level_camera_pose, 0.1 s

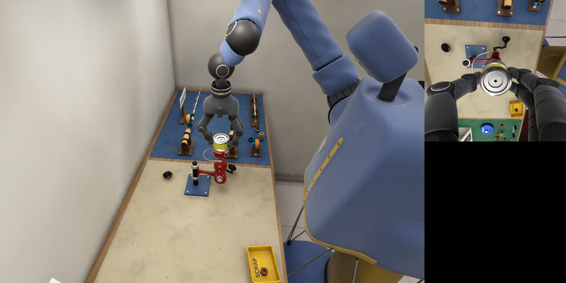R 32 543 708, 2 100 0, 99 -2 -11, 44, tips 0 -35 176, 15 31 178, -15 32 178. Camera 781, 0 61 79, 100 0 0
R508636427502600500599498489044t500500500i500500500m500500500

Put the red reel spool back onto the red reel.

R508639427503600500599497489029t500519495i500484496m500485496
